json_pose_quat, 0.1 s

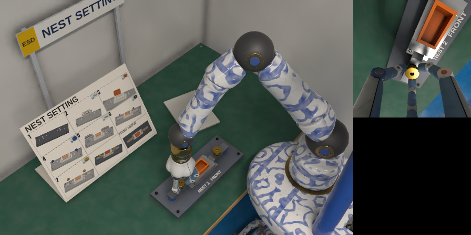R 374 247 61, 1 0 -100, -99 11 -1, 29, tips 0 -22 147, 20 11 147, -19 11 147. Base. Camera -119 784 1214, 45 -48 -75, -73 -68 0
{"arm": {"position": [0.374, 0.247, 0.061], "rotation": [0.004, -0.668, 0.744, -0.003], "gripper": 0.029, "thumb": [0.000, -0.022, 0.147], "index": [0.020, 0.011, 0.147], "middle": [-0.019, 0.011, 0.147]}, "base": [0.000, 0.000, 0.000]}

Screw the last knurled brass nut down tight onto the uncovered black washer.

{"arm": {"rotation": [0.005, -0.793, 0.609, -0.005], "gripper": 0.011, "thumb": [0.000, -0.018, 0.147], "index": [0.016, 0.008, 0.147], "middle": [-0.016, 0.009, 0.147]}}
